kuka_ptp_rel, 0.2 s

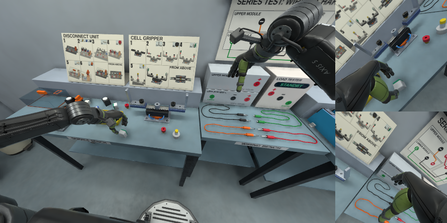R joints 96 41 -65 94 -112 95 -134, 555 -199 303, 0 0 -100, 100 0 0, 96, tips 15 -12 123, 21 106 124, 4 106 125, -13 107 122, -28 104 102. L joints 86 82 -96 126 60 -52 41, 420 305 70, -1 0 -100, -97 22 1, 42, tips 15 -18 124, 23 -75 125, 6 -75 125, -10 -40 66, -21 -39 60. Torso joints 410. Base. Camera 104 13 532, 71 10 -70, 15 -99 0

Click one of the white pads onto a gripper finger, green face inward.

L: PTP_REL {A1 -0.36, A2 0.05, A3 -0.17, A4 0.16, A5 -0.75, A6 0.05, A7 0.89}
L: GRIP(38.8)
L: SET_thumb({thumb_x -0.1, thumb_y -2.7, thumb_z 0.0})
L: SET_index({index_x 0.0, index_y 1.6, index_z 0.0})
L: SET_middle({middle_x 0.0, middle_y 1.1, middle_z 0.0})
